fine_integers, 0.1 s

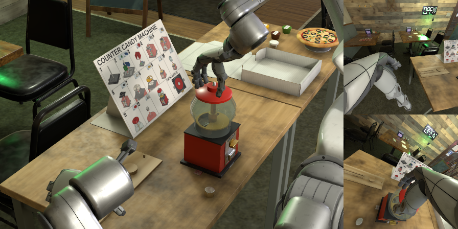R 513 -147 324, 4 2 -100, 96 -26 3, 56, tips 13 15 134, 25 87 135, 7 87 135, -12 87 131. L 443 450 392, 8 -54 -84, -99 -14 0, 104, tips 9 10 133, 25 -112 135, 6 -113 135, -11 -113 131. Base. Camera -109 1046 1092, 45 -71 -54, -85 -53 0
51267,-14655,32384,24916,19060,716,5577,1279,1500,13350,2487,8681,13542,702,8711,13501,-1160,8700,13112,44312,45011,39182,20373,-17724,6046,10370,876,994,13308,2491,-11244,13485,650,-11260,13530,-1138,-11327,13128,0,0,0

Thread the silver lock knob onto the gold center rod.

49598,-11892,29121,24852,19015,542,5550,1240,1474,13330,2485,8698,13543,699,8715,13497,-1154,8682,13117,44310,44977,39193,20370,-17727,6058,10370,877,987,13311,2493,-11249,13484,649,-11251,13532,-1138,-11326,13128,-5,9,-1
